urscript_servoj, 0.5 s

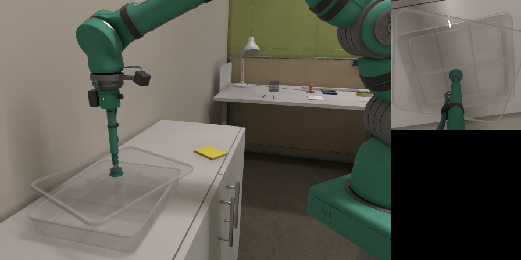R joints 31 28 16 72 -21 75 -8, 589 -322 84, 0 0 -100, 70 72 0, 0. Torso joints 480. Camera 709 302 389, -45 -84 -31, -88 47 0
servoj([0.5474, 0.4835, 0.2876, 1.2550, -0.3683, 1.3157, -0.1466])
rq_move(255)
set_torso([0.480])

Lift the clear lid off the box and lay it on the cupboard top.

servoj([0.7201, 0.4981, 0.2643, 1.2412, -0.3796, 1.3481, -0.4459])
